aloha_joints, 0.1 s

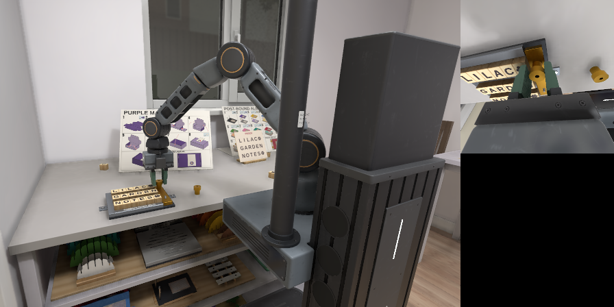R joints -45 35 99 2 46 45, 394 339 791, -2 1 -100, -3 -100 -1, 26. Torso joints 388. Base. Camera -454 525 1119, 85 -47 -26, -48 -88 3
[-0.784, 0.614, 1.725, 0.027, 0.808, 0.792, 0.28, 0.388, 0.000, 0.000, 0.000]

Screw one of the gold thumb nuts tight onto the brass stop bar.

[-0.784, 0.609, 1.730, 0.028, 0.800, 1.123, 0.22, 0.388, 0.000, 0.000, 0.000]
